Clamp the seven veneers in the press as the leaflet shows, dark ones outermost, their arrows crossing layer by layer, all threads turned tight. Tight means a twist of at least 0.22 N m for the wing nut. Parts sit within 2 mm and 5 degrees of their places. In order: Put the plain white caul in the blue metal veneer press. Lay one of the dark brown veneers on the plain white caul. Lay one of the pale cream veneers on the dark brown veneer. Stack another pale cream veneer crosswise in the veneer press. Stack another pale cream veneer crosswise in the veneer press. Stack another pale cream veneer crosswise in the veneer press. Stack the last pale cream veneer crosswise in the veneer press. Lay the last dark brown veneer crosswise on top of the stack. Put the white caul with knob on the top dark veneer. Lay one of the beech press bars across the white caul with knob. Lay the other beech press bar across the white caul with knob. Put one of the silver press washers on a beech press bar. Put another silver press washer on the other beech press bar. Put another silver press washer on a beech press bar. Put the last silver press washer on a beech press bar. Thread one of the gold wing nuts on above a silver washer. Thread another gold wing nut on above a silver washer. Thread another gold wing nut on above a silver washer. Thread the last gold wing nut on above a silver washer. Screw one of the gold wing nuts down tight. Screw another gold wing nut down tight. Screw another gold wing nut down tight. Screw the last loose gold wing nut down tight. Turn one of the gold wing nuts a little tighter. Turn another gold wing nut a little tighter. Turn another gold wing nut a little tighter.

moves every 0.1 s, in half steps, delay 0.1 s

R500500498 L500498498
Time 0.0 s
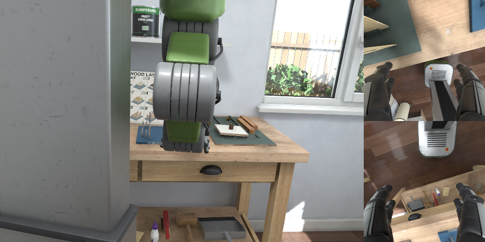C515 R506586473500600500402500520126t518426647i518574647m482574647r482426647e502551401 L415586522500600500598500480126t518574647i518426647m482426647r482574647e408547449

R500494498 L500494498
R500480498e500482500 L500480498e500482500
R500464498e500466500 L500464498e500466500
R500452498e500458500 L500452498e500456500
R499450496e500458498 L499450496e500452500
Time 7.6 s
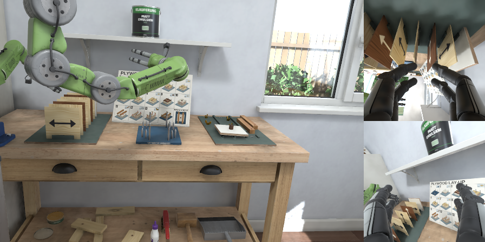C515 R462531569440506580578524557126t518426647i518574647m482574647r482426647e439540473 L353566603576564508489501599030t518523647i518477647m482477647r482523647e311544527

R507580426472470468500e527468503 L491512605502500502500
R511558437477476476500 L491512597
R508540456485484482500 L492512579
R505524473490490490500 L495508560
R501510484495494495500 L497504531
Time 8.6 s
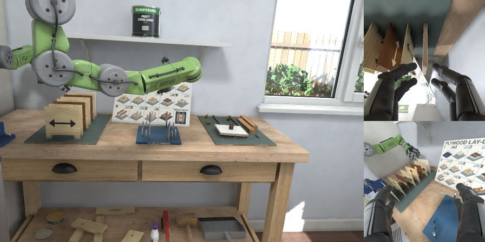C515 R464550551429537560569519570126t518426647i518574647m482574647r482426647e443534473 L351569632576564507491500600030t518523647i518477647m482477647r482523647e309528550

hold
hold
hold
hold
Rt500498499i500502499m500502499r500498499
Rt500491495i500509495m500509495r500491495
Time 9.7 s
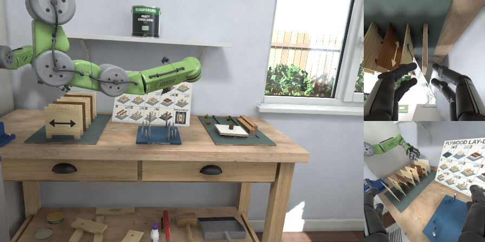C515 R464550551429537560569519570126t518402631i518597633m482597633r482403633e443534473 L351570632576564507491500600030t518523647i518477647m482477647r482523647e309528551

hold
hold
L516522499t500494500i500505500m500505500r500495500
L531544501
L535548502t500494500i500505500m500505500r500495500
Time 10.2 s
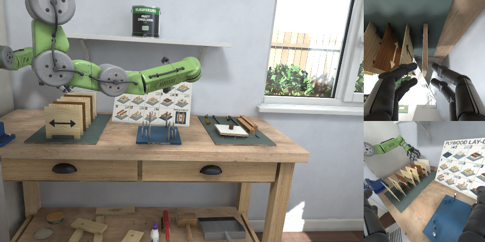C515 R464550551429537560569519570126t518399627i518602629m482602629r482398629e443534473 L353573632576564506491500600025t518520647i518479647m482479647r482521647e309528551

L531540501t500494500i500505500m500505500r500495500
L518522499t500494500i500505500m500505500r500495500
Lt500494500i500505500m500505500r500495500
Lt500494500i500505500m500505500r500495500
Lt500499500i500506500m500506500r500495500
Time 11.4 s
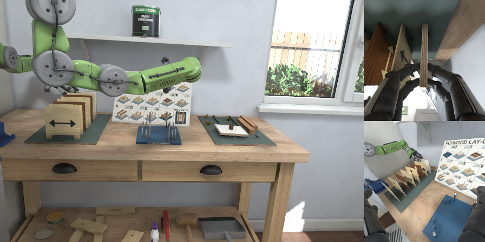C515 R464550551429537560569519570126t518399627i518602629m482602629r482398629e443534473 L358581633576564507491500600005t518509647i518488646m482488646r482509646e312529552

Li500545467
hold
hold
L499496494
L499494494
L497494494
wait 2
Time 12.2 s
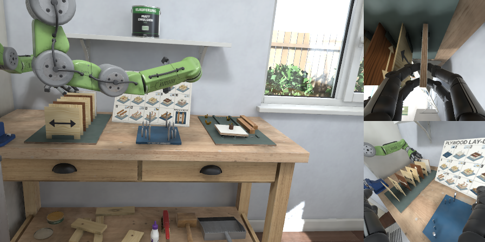C515 R464550551429537560569519570126t518399627i518602629m482602629r482398629e443534473 L358580633576564507491500600005t518509647i518488646m482488646r482509646e312529551

Rt500502501i500498501m500498501r500502501 L485478495
Rt500507506i500492505m500492505r500509505 L469458495
Rt500512510i500487508m500487508r500513508 L460448495
Rt500508507i500494504m500494504r500506504 L457442496
Rt500507504i500489506m500488506r500510506 L450422495
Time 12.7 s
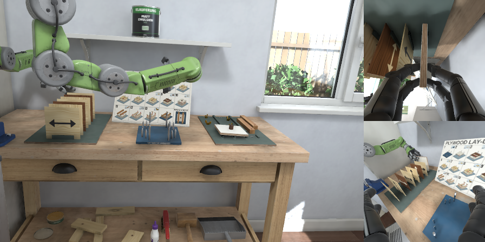C515 R464550551429537560569519570126t518406633i518595633m482595633r482405633e443534473 L353573632576564507491500600005t518509646i518488646m482488646r482509646e310529550

Rt500501501i500499500m500499500r500501500 L446404494
Rt500502502i500497502m500497502r500503502 L459388495
Rt500506503i500487506m500488506r500515507 L474382490
Rt500518508i500468512m500468512r500534512 L491398461499500494500
Rt500501501i500498501m500498501r500503501 L503428428500498488500
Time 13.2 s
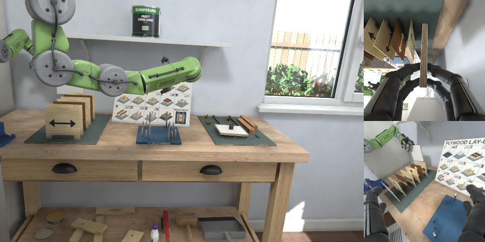C515 R464550551429537560569519570126t518413638i518587638m482586638r482414638e443534473 L341547631576565508491500600005t518509646i518488646m482488646r482509646e304521551

Rt500494497i500511495m500511495r500487494 L510466399501498484500
Rr500480492 L517492379500496480500
Rt500496498 L528504375498494480500
L539506379496494480500
L564506395491490485500
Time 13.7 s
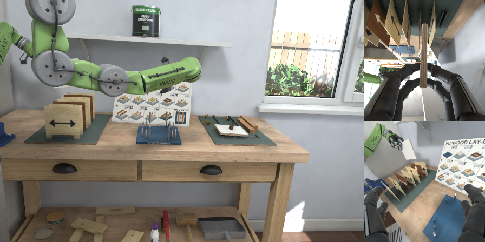C515 R464550551429537560569519570126t518412638i518587638m482587638r482413638e443534473 L347538602584552514483500599005t518509646i518488646m482488646r482509646e307539521

Ri500501500 L588506413486486492500
L606504434482482499500
L617502450478478504500
L620502458478478504500
L621500460478476504500
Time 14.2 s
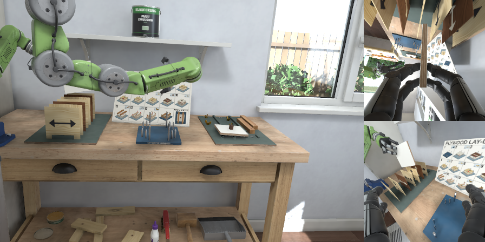C515 R464550551429537560569519570126t518412638i518588638m482587638r482413638e443534473 L374540583581554522466514593005t518509646i518488646m482488646r482509646e317546503

L619500460477476506500
L619498460477476506500
L619498462479476506500e548492510
L621500462479476506500e557486514
L621500462479474506500e566480517
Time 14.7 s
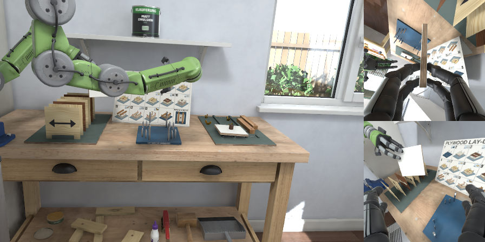C515 R464550551429537560569519570126t518412638i518588638m482587638r482413638e443535473 L403541575573563527446528580005t518509646i518488646m482488646r482509646e326545503

L619502460479476508500
L609520460483480505500
R494502501 L593538461486484502500
R480522512 L563548466492490501500
R464544525 L532546474
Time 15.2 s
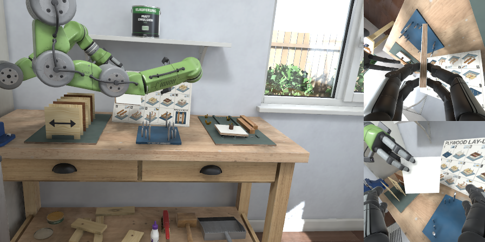C515 R464550552429537560569519570126t518412638i518588638m482587638r482413638e443535473 L434546565563573528430537561005t518509646i518488646m482488646r482509646e343540506

R450558538 L510528486
R441558545
R447544542 L498500498
R459526532
R477512516
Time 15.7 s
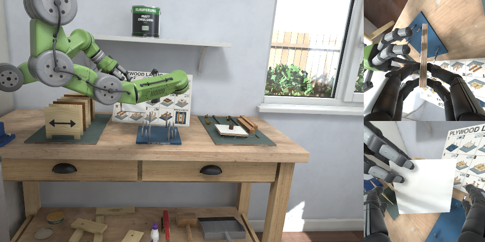C515 R452564562429537559569519570126t518412638i518588638m482587638r482413638e437542475 L438552562562573528429537559005t518509646i518488646m482488646r482509646e344542504

hold
R498498498500500500500
hold
L496496499
hold
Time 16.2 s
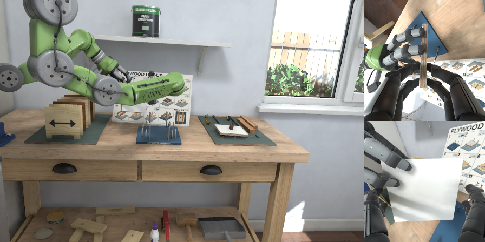C515 R449566564429537560569519570126t518412638i518588638m482587638r482413638e436543476 L439552562562573528429537559005t518509646i518488646m482488646r482509646e344542504

hold
hold
R495496497 L496498499
hold
L496498499
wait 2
R496494499t500506504i500493504m500496503r500505504 L498498498
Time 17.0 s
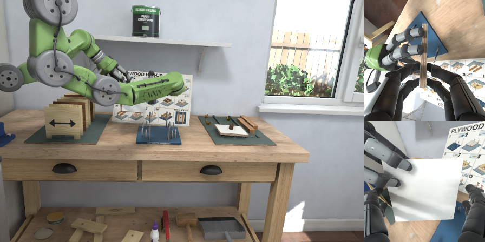C515 R449566564429537560569519570126t518412638i518588638m482587638r482413638e435543475 L438553562562573528429537559005t518509646i518488646m482488646r482509646e344542504

R495490497t500511507i500488508m500490507r500511507
Rt500512507i500488507m500489507r500512507
R498496498t500510505i500488505m500488506r500513505
Rt500507503i500499501m500495503r500505503
Rt500496497i500499500m500499500r500498499
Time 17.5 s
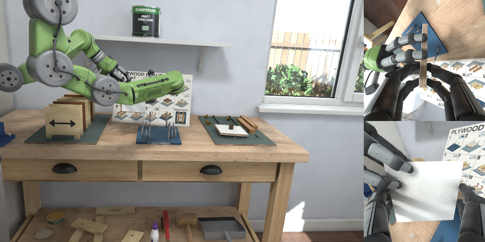C515 R449565564429537560569519570126t518424645i518578644m482577645r482424645e435543475 L439553562562573528429537559005t518509646i518488646m482488646r482509646e344542504

Rt500500499i500489504m500490503r500508503 Lt500468479i500545465m500545466r500459469
Rt500507502i500477507m500479506r500519506
Rt500514505i500472507m500473507r500527507
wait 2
Lt500483491i500526486m500526486r500476487
L498496500t499500500i500501500m500501500r500499500
Lt500501500i500499500m500499500r500501500
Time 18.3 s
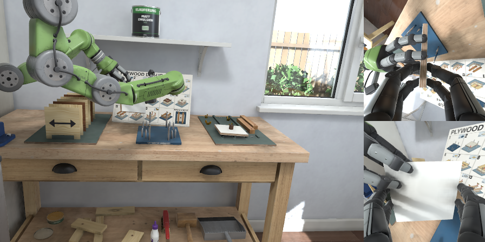C515 R449565564429537560569519570126t518424645i518575646m482575645r482424645e435543475 L438553562562573528429537559005t519509646i518488646m482488646r482509646e344542504

R496498499500500500500 L498494500t500501500i500499500m500499500r500501500
Rt500513503i500484501m500485501r500514501 L493480505t500501499i500500499m500499499r500501499
Rt500505501i500497499m500497499r500505499 L490462514t500501499i500499499m500499499r500501499
Rt500491497i500522495m500521495r500480495 L491452518t500508499i500493499m500493499r500507499
Rr500478496 L489452520t500508500i500494500m500495500r500507501
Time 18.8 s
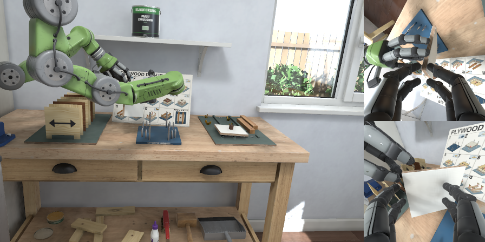C515 R449565564429537560569520570089t518442650i518546651m482547651r482451651e435543475 L438548564562573528429538559011t518512646i518485647m482485647r482512646e345540505

Rt500490497 L485462517500502502500i500496500r500506501
Rt500496499
L494496501
L498498498
Rt500501500
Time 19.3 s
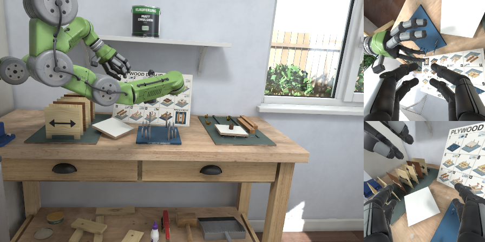C515 R449565564429537560569520570126t518428646i518571647m482570647r482429647e435543475 L436541568562573528429537560024t518520646i518480646m482481646r482519646e346536509

hold
hold
R490504502497498492500t500498500i500503500m500503500r500498500 L463498509499500504500
R482508503491494483500t500492497i500508497m500508497r500492497 L426498519496498509500
R476510502488492478500t500487494i500513494m500513494r500487494 L401496526494496511500
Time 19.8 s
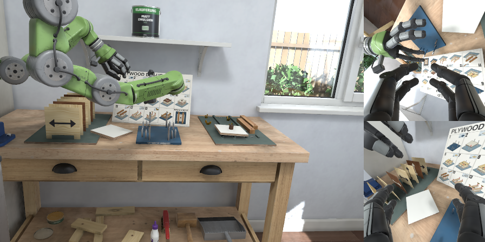C515 R448565564429539559569519570126t518429646i518572646m482571646r482429647e435543476 L433541568561574528429536560024t518520646i518480646m482481646r482519646e345536509

R472514503485490474500t500487493i500513493m500513493r500487492 L386496531492496514500
R469518506483488471500 L380498534491498516500
R467520506482488467500 L380498536491498516500
R467520506481486465500 L380498536493496516500
R467520506479486463500i500501499m500501499 L380498534491496518500
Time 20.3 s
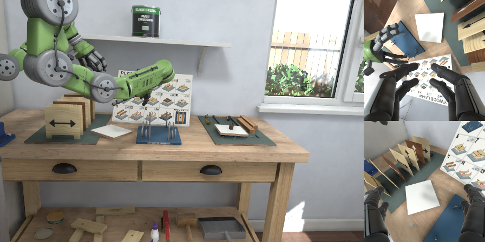C515 R441572565439567543565511575126t518413639i518586639m482586639r482414639e430541480 L400541578550584523422531555024t518520646i518480646m482481646r482519646e333532511

R467520508479488463500r500499500 L380498534491496518500
R465520506479486465500 L380498534491496516500
R465520506479486465500 L380498534491496516500
R465522506481486463500 L380498536493498518500
R465524506481486463500 L380498536493498518500e475474529
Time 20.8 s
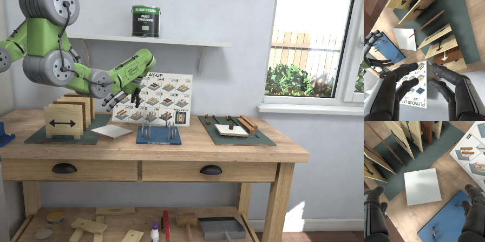C515 R432579567462590521557505582126t518413639i518587639m482587639r482413639e423539486 L368541587536592517417524550024t518520646i518480646m482481646r482519646e324524515

R465524506479488465500 L380498534491496518500e476478535
R467532506480488467500 L380498534491496518500
R470538505484490470500 L382498534493496518500
R478538504491492481500 L382498534493496518500
R488536500496496491500e490520510 L382496534493496518500
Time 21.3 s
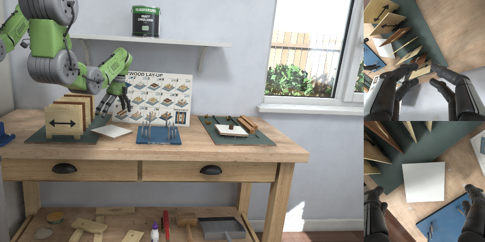C515 R425587568488599503549503587126t518413639i518587639m482587639r482413639e417539492 L338541595523597511413516547024t518520646i518480646m482481646r482519646e318518521

R495534497499498496500 L384496531493496518500
R499532496500500498500 L384496531493496518500
R502530498 L384496533493496518500e465466545
R502530498 L386498533495496517500e465466545
R500526498 L397498529495496515500e467474541
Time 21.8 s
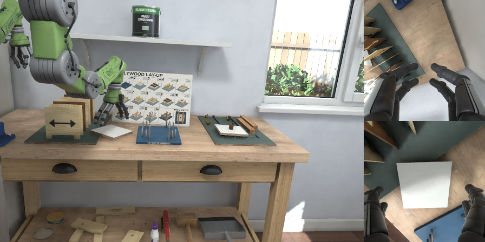C515 R423598569493600500548503588126t518413639i518587639m482587639r482413639e415543493 L302541606508600503410506542024t518520646i518480646m482481646r482519646e306506534

R499520496 L416498521496498513500e472484536
R499510496 L451496511e483494519
Le496502509
hold
L503496495
